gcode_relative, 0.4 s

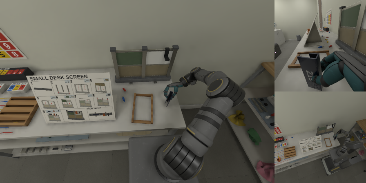R 408 -70 79, -65 35 -67, 48 88 0, 14, tips 12 23 105, 19 49 106, 4 51 105. Base. Camera 13 153 694, 59 -4 -81, -6 -100 0

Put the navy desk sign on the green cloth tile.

G91 G1 X23.9 Y5.0 Z44.1 A-8.4 B-5.0 C-4.2 S0.3
